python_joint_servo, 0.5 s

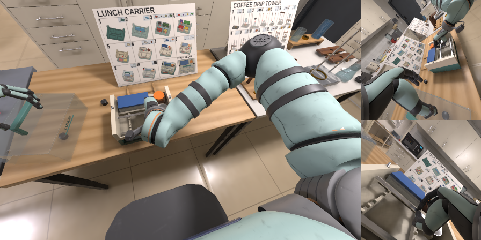R joints 98 36 -97 125 64 -117 164, 477 -16 84, 33 6 -94, 94 -8 33, 0, tips 15 30 91, 17 45 93, 5 38 53. L joints 136 106 -123 124 126 -50 -1, 450 283 213, 0 -1 -100, -67 74 0, 61, tips 13 -3 104, 18 -76 105, 3 -76 106. Torso joints 171. Base. Camera 180 -21 510, 47 -19 -86, -28 -96 6
right.servo_j([1.715, 0.626, -1.700, 2.178, 1.125, -2.048, 2.866])
right.gripper.move(0.000)
right.move_thumb(0.015, 0.030, 0.091)
right.move_index(0.017, 0.045, 0.093)
right.move_middle(0.005, 0.038, 0.053)
left.servo_j([2.369, 1.846, -2.151, 2.171, 2.195, -0.869, -0.018])
left.gripper.move(0.061)
left.move_thumb(0.013, -0.003, 0.104)
left.move_index(0.018, -0.076, 0.105)
left.move_middle(0.003, -0.076, 0.106)
torso.move(0.171)
base.move(0.000, 0.000, 0.000)

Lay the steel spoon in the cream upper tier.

right.servo_j([1.693, 0.622, -1.692, 2.169, 1.119, -2.061, 2.864])
right.move_thumb(0.017, 0.042, 0.084)
right.move_index(0.018, 0.034, 0.085)
left.servo_j([2.370, 1.848, -2.150, 2.171, 2.196, -0.873, -0.017])
left.gripper.move(0.060)
